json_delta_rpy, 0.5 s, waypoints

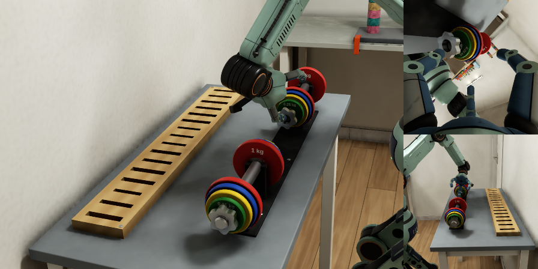R 318 173 150, -8 -88 -46, 17 -47 87, 105, tips 0 -60 147, 53 30 146, -53 31 146. Base. Camera 0 1406 635, 36 -83 -42, -93 -37 -6

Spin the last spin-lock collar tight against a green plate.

{"arm": {"position": {"x": 8.3, "y": -28.4, "z": 28.4}, "rotation": {"roll": -3.9, "pitch": -0.6, "yaw": 0.9}, "thumb": {"thumb_x": 0.0, "thumb_y": -0.2, "thumb_z": 0.0}, "index": {"index_x": 0.4, "index_y": 0.4, "index_z": -0.2}, "middle": {"middle_x": 0.0, "middle_y": 0.1, "middle_z": -0.1}}, "base": {"forward": -0.1, "left": 0.0, "turn_left": 0.0}}
